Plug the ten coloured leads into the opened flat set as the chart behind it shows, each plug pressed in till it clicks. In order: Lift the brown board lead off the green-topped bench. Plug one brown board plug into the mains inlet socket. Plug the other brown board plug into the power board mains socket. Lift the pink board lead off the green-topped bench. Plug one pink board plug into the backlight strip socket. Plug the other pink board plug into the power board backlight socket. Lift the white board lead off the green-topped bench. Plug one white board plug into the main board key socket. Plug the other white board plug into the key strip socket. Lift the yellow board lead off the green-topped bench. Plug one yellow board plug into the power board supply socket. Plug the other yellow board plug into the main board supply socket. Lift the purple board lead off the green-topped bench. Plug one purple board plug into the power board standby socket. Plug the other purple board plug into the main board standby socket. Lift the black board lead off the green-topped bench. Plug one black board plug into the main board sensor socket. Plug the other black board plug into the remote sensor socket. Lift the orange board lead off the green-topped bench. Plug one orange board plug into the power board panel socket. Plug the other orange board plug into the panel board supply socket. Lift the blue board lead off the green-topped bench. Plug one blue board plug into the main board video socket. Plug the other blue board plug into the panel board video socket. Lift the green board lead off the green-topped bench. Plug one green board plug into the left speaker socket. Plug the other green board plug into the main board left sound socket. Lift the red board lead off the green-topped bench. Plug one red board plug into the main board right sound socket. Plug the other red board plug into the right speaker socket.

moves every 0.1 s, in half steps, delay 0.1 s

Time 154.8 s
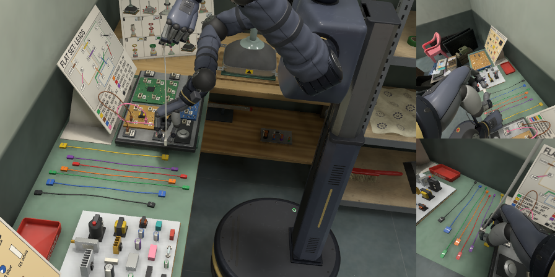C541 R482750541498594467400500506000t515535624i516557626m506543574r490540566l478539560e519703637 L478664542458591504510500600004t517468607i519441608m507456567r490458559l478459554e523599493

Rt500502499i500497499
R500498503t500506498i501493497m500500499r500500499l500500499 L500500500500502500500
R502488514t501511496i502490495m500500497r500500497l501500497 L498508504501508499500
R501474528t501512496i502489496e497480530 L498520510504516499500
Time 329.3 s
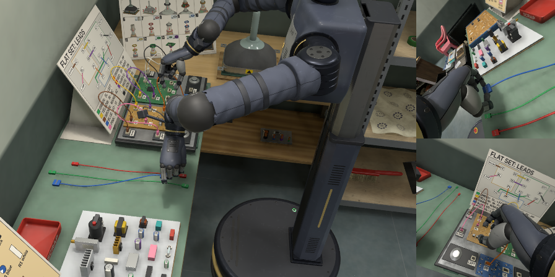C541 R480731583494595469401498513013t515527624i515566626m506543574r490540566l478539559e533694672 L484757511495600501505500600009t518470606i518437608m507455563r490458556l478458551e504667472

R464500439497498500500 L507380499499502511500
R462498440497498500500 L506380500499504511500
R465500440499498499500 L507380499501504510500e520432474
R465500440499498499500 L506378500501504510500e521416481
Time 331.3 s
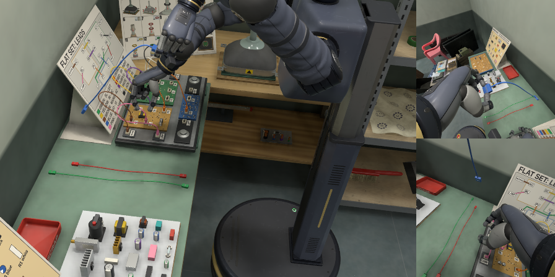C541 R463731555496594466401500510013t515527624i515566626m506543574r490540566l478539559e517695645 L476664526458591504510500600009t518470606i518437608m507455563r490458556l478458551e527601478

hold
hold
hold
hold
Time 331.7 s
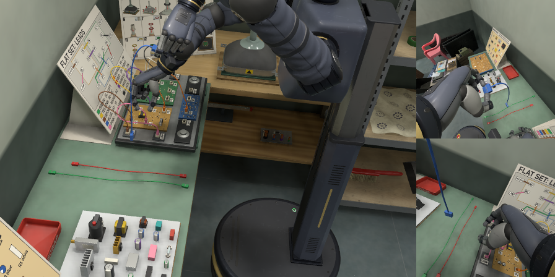C541 R463731555496594466401500510013t515527624i515566626m506543574r490540566l478539559e517695645 L476664526458591504510500600009t518470606i518437608m507455563r490458556l478458551e527601478

hold
hold
hold
hold
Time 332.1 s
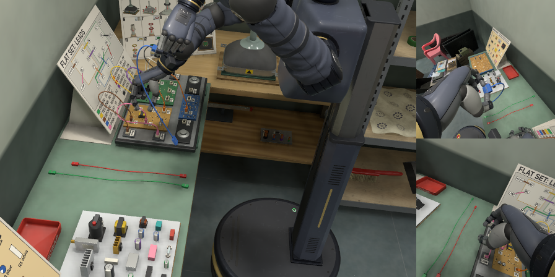C541 R463731555496594466401500510013t515527624i515566626m506543574r490540566l478539559e517695645 L476664526458591504510500600009t518470606i518437608m507455563r490458556l478458551e527601478

hold
hold
hold
hold
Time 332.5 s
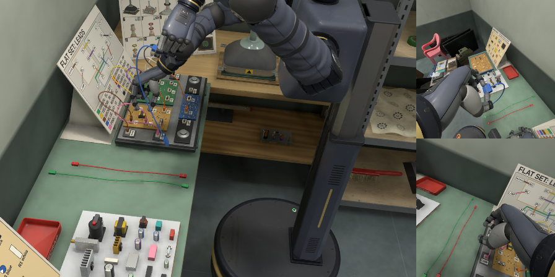C541 R463731555496594466401500510013t515527624i515566626m506543574r490540566l478539559e517695645 L476664526458591504510500600009t518470606i518437608m507455563r490458556l478458551e527601478

hold
hold
hold
hold
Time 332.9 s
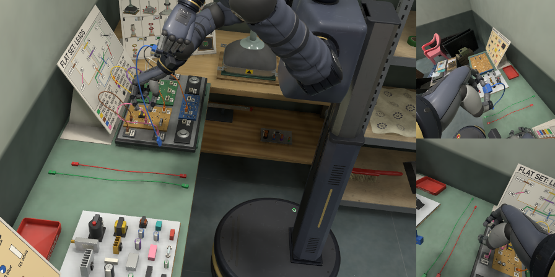C541 R463731555496594466401500510013t515527624i515566626m506543574r490540566l478539559e517695645 L476664526458591504510500600009t518470606i518437608m507455563r490458556l478458551e527601478

hold
hold
hold
hold
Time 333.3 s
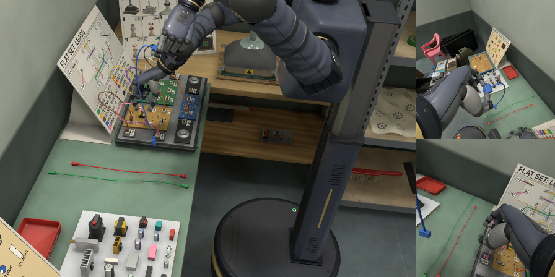C541 R463731555496594466401500510013t515527624i515566626m506543574r490540566l478539559e517695645 L476664526458591504510500600009t518470606i518437608m507455563r490458556l478458551e527601478

hold
hold
hold
hold
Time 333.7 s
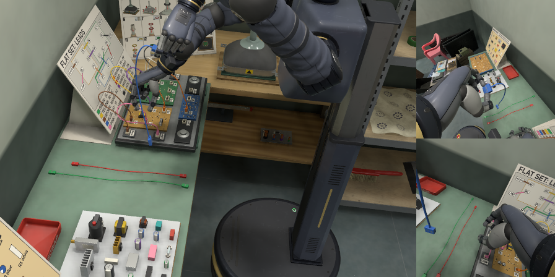C541 R463731555496594466401500510013t515527624i515566626m506543574r490540566l478539559e517695645 L476664526458591504510500600009t518470606i518437608m507455563r490458556l478458551e527601478

Lt499496498i501507496r500499499
hold
hold
hold
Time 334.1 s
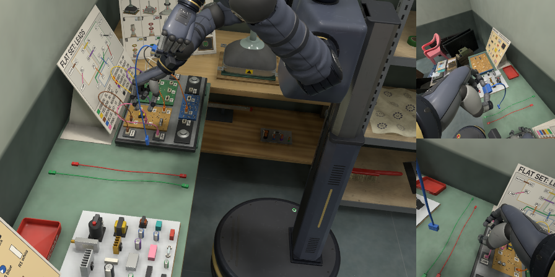C541 R463731555496594466401500510013t515527624i515566626m506543574r490540566l478539559e517695645 L476664526458591504510500600009t518470607i518437608m507455563r490457556l478458551e527601478

hold
hold
hold
hold
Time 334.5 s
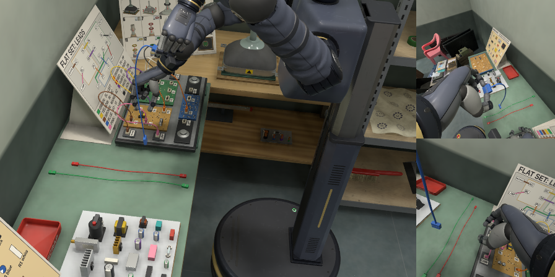C541 R463731555496594466401500510013t515527624i515566626m506543574r490540566l478539559e517695645 L476664526458591504510500600009t518470607i518437608m507455563r490457556l478458551e527601478

hold
hold
hold
hold
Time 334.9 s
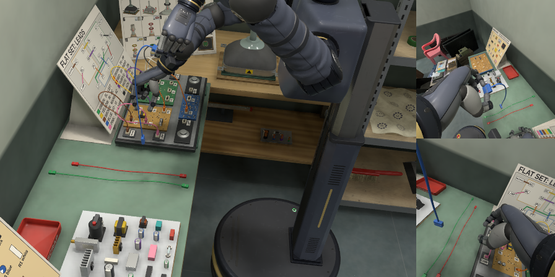C541 R463731555496594466401500510013t515527624i515566626m506543574r490540566l478539559e517695645 L476664526458591504510500600009t518470607i518437608m507455563r490457556l478458551e527601478

hold
hold
hold
hold
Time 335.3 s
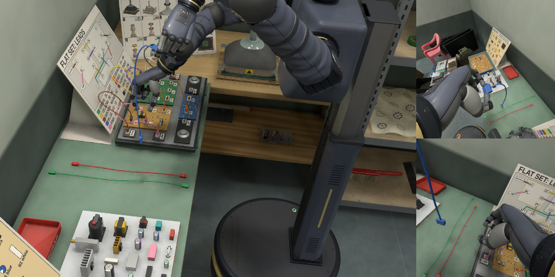C541 R463731555496594466401500510013t515527624i515566626m506543574r490540566l478539559e517695645 L476664526458591504510500600009t518470607i518437608m507455563r490457556l478458551e527601478

hold
hold
hold
hold
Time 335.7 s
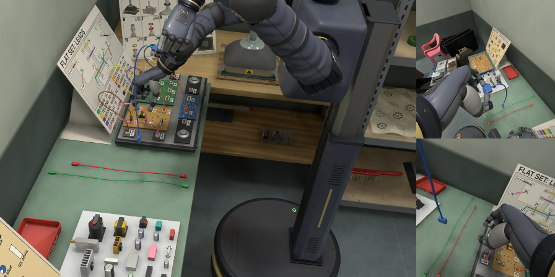C541 R463731555496594466401500510013t515527624i515566626m506543574r490540566l478539559e517695645 L476664526458591504510500600009t518470607i518437608m507455563r490457556l478458551e527601478

hold
hold
hold
hold
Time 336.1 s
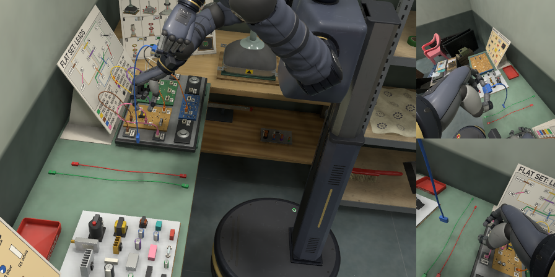C541 R463731555496594466401500510013t515527624i515566626m506543574r490540566l478539559e517695645 L476664526458591504510500600009t518470607i518437608m507455563r490457556l478458551e527601478

hold
hold
hold
hold
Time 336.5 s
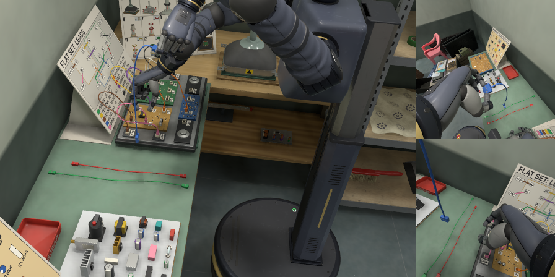C541 R463731555496594466401500510013t515527624i515566626m506543574r490540566l478539559e517695645 L476664526458591504510500600009t518470607i518437608m507455563r490457556l478458551e527601478

hold
hold
hold
hold
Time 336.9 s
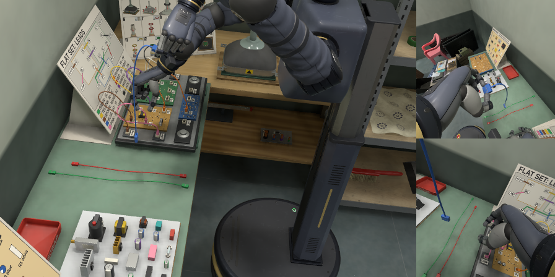C541 R463731555496594466401500510013t515527624i515566626m506543574r490540566l478539559e517695645 L476664526458591504510500600009t518470607i518437608m507455563r490457556l478458551e527601478

hold
hold
hold
hold
R499502484500498500500
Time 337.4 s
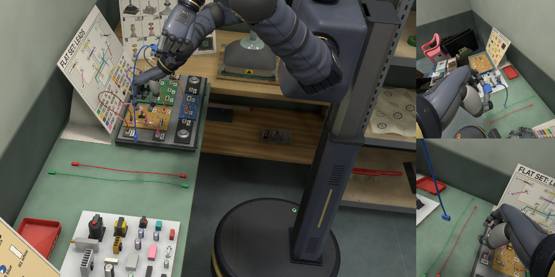C541 R463731555496594466401500510013t515527624i515566626m506543574r490540566l478539559e517695645 L476664526458591504510500600009t518470607i518437608m507455563r490457556l478458551e527601478

R496506469501496499500
R493510447500494497500
R490512429500494497500e482496438
R489512416500494497500
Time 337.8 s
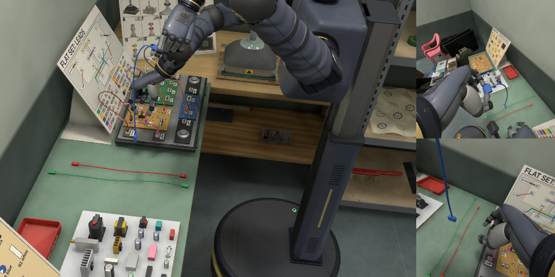C541 R462733547499594466400501507013t515527624i515566626m506543574r490540566l478539559e514695636 L476664526458591504510500600009t518470607i518437608m507455563r490457556l478458551e527601478

R489510413499494499500
R494506427
R498502450
R500498473e494488473
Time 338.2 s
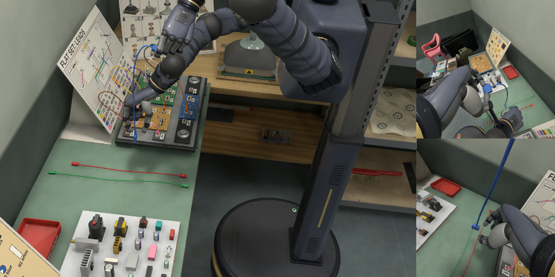C541 R460735530501594466400503503013t515527624i515566626m506543574r490540566l478539559e512695621 L476664525458591504510500600009t518470607i518437608m507455563r490457556l478458551e527601478

R501500489e492482491
R500500497
R500500500
hold
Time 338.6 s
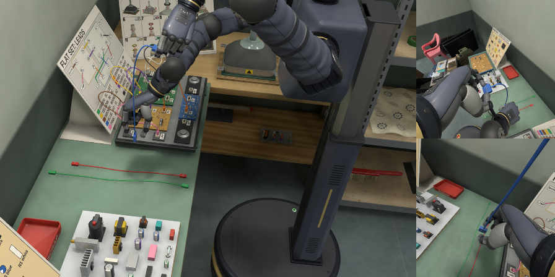C541 R460735527501594466400502504013t515527624i515566626m506543574r490540566l478539559e511693620 L476664526458591504510500600009t518470607i518437608m507455563r490457556l478458551e527601478

hold
R497500503501500501500t500504500i500495500
R494500503503500503500t500505500i500494500
Rt500505500i500494500
R499500501t500504500i501494500
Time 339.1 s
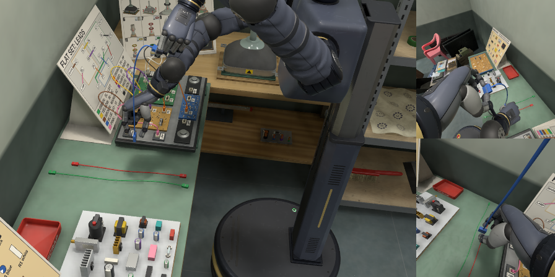C541 R459735527500594467400501504007t515531624i515561626m506543574r490540566l478539559e511693619 L476664526458591504510500600009t518470607i518437608m507455563r490457556l478458551e527601478

Rt500504500i501494500
Rt500504500i501494500
Rt500504500i501494499
Rt500501500i500497499
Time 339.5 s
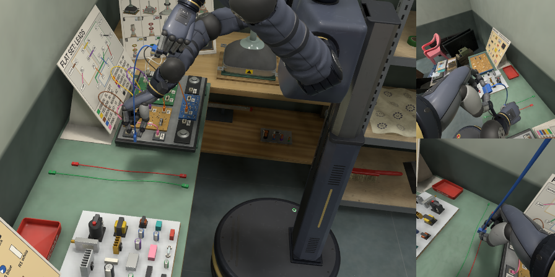C541 R459735528500594467400501504000t515535625i516555626m506543574r490540566l478539559e511693620 L476664526458591504510500600009t518470607i518437608m507455563r490457556l478458551e527601478

Rt501506498i501494498m500500499r500500499
Rt501510496i501490496m500500497r500500497l501500497
R501500501t501512496i502488496 L501502501
R506500516m500500497r500500497 L499514511503508500500
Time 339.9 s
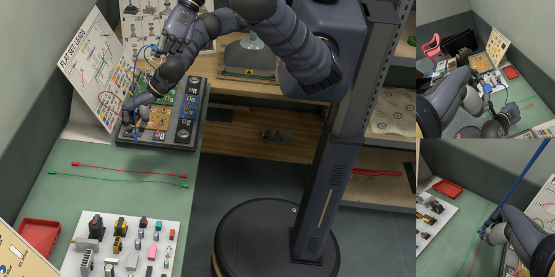C541 R459735528500594467400501504000t515535624i516554626m506543572r490540564l479539558e511693620 L476664526458591504510500600009t518470607i518437608m507455563r490457556l478458551e527601478

R515500535500502500500i502488496m500500497r500500497l501501498 L497530524504516499500
R525500561m500500497r500500497l501501498 L495550542504528496500
R532500581500502500500i502488495m500500497r500500497l500500498 L494568559506538495500
R538500600501504501500t501512496m500500497r500500497l500500498e520506600 L493582570509546495500
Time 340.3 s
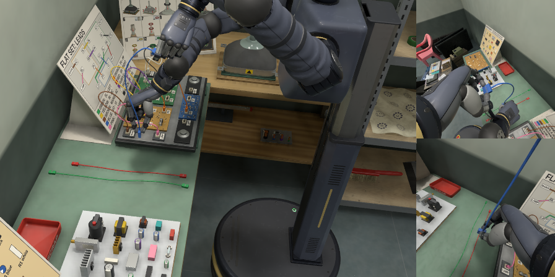C541 R463735537499594467400501505000t515535624i516553626m506544568r491540561l479540555e513695632 L476672532461591513525497597009t518470607i518437608m507455563r490457556l478458551e521605480

R542500607e528500609 L493592576510550493500
R545500610500504500500m500500497r500501498l500501498e538500611 L492594577512552492500
R545500610e546498609 L492594577513552494500
R546500612500504500500e555492606 L492596577513552494500e456556520
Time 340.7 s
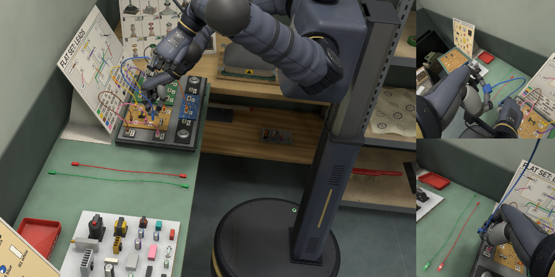C541 R473735560497594467400500508000t515536624i516553625m506544565r491540558l479540552e521695656 L474692550475591532558488580009t518470607i518437608m507455563r490457556l478458551e512616483

R546500612m500501498r499501499l500501499e564486604 L490596579510552493500
R546500612500502500500e572480602 L490596579510552493500
R543500611500504500500e578476594 L490596579513552494500
R542502610r500501499e587470588 L489596580513552494500
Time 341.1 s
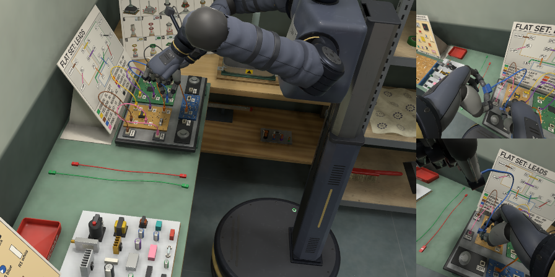C541 R482735585495594467401499511000t515536624i516553625m507545563r490541557l478542551e537691678 L473713568495589545583478551009t518470607i518437608m507455563r490457556l478458551e502630489

R537504607500502500500e591462580 L489592577512550495500
R523514600500502500500e587462567 L491574562510540496500
R505528595500502500500e575470548 L493554544506530497500
R480546585e554482530 L493532525504518499500
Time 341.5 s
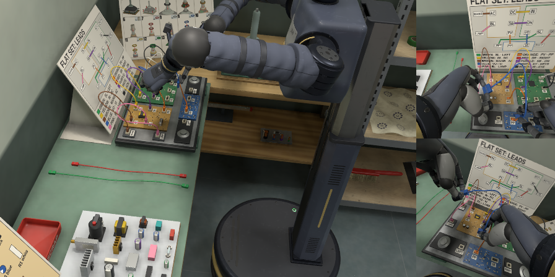C541 R489737607494594467401499513000t515536624i516553625m507545563r490542556l478542551e556684693 L472731583515585550594472519009t518470607i518437608m507455563r490457556l478458551e497643496

R462560574e528492513 L495516512503508500500
R456576558e508508500
R458584543e493522490 L499502501
R473574521501502501500
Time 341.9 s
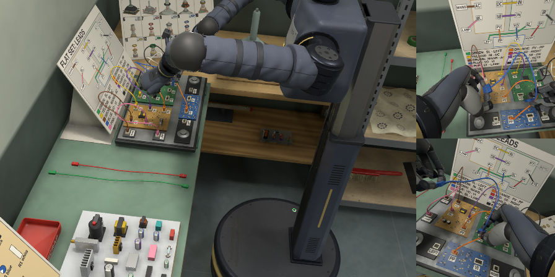C541 R481751622495594467401499513000t515536624i516553625m507545563r490542556l478542551e559685694 L472734586519584550595471513009t518470607i518437608m507455563r490457556l478458551e497645497

R491558505
R500534500
R501516499
hold
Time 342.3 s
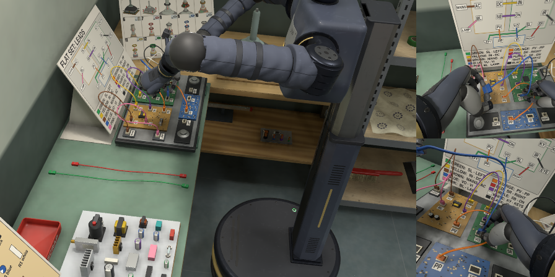C541 R479762624494594467401498513000t514536624i516553625m507545563r490542556l478542551e558689692 L472734586519584550595471513009t518470607i518437608m507455563r490457556l478458551e497645497

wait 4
L501500499
hold
L501500499
R500500500
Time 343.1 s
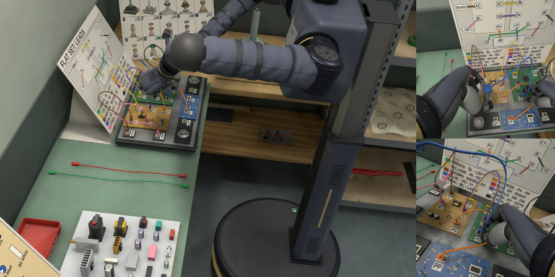C541 R479762624494594467401498514000t514536624i516553625m507545563r490542556l478542551e558690692 L472734586519584550595471513009t518470607i518437608m507455563r490457556l478458551e497645497

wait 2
R500504500500506506500
R499510499501510510500
R500512497501508507500
R500510500
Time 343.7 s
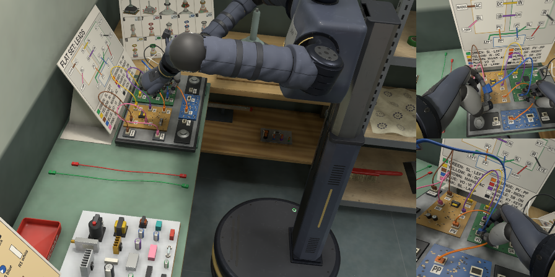C541 R478764624488594468402494518000t514536624i516553625m507545563r490542556l478542551e559693691 L472734586519584550595471513009t518470607i518437608m507455563r490457556l478458551e497645497

R500508503
R500510500
R500510500
hold
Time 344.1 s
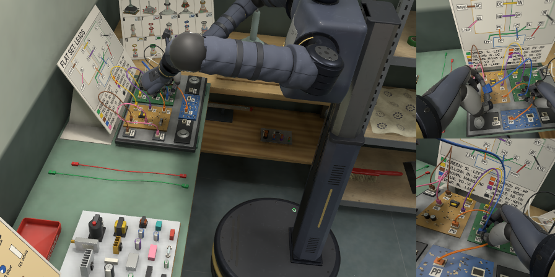C541 R478765624487594468402493519000t514536624i516553625m507545563r490542556l478542551e560694690 L472734586519584550595471513009t518470607i518437608m507455563r490457556l478458551e497645497

hold
R501510501t502517494i503482493m500500501r500501500
R501514501t503521493i504479491
R501518501t502521492i502478490
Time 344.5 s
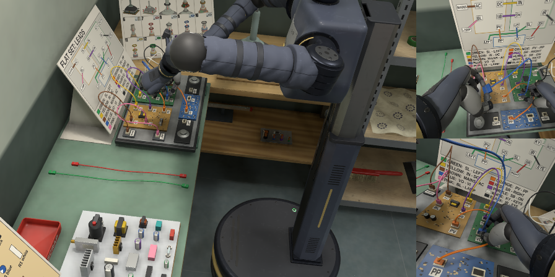C541 R478766624487594468402493519000t516536624i520553626m507545563r490542556l478542551e560694690 L472734586519584550595471513009t518470607i518437608m507455563r490457556l478458551e497645497

R501520501i501478490m500500499
R501522501
R501518499
R501512499
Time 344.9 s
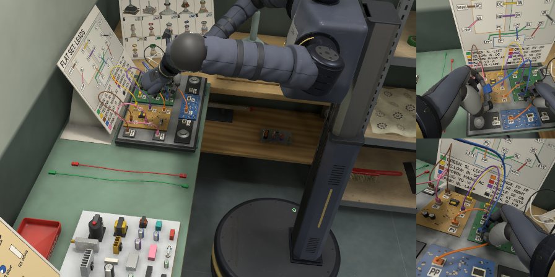C541 R478767624487594468402493519000t515537624i517553626m507545562r490543556l478542551e560695690 L472734586518584550595471513009t518470607i518437608m507455563r490457556l478458551e497645497

R501508499
R500506500
hold
hold
